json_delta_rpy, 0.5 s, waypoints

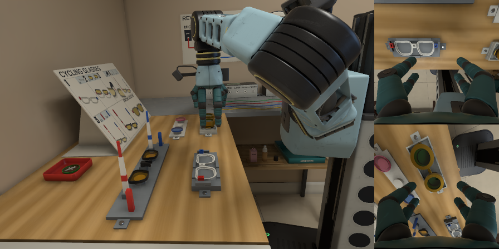R 374 -8 106, 0 0 -100, -99 16 0, 75, tips 19 -46 131, 19 46 131, -19 45 131, -19 -45 131. L 327 215 125, 0 0 -100, 22 -98 0, 75, tips 18 45 131, 19 -46 131, -19 -46 131, -19 45 131. Base. Camera 211 766 290, 30 -90 -31, -95 -29 -6

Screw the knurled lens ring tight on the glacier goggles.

{"right": {"position": {"x": -22.1, "y": -4.9, "z": 63.4}, "rotation": {"roll": -0.2, "pitch": 0.2, "yaw": -26.3}, "grip": 0.68, "thumb": {"thumb_x": -0.3, "thumb_y": -0.4, "thumb_z": -0.1}, "index": {"index_x": 0.0, "index_y": 0.3, "index_z": 0.1}, "middle": {"middle_x": 0.0, "middle_y": 1.0, "middle_z": 0.0}, "ring": {"ring_x": 0.0, "ring_y": -1.1, "ring_z": -0.2}}, "left": {"thumb": {"thumb_x": 0.0, "thumb_y": 0.2, "thumb_z": 0.0}, "index": {"index_x": 0.0, "index_y": -0.4, "index_z": 0.0}, "middle": {"middle_x": 0.0, "middle_y": -0.4, "middle_z": 0.0}, "ring": {"ring_x": 0.0, "ring_y": 0.4, "ring_z": 0.0}}}
